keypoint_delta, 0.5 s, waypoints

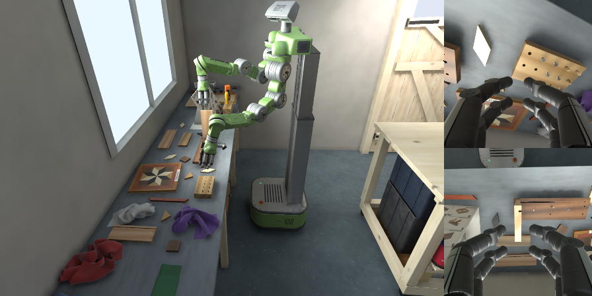R -140 611 1602, 0 100 0, -10 0 -100, 34, tips 19 -25 147, 18 25 146, -18 24 146, -18 -25 147. L -132 798 1167, -32 94 -7, 24 1 -97, 16, tips 18 16 147, 18 -16 146, -18 -16 146, -18 16 146. Base. Camera 1729, -2 51 86, 100 5 0

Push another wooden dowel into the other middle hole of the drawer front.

R500500500500500504499500495t500500500i500500500m500500500r500500500 L510534415526496464493498458t500500500i500500500m500501500r500500500 B500500500
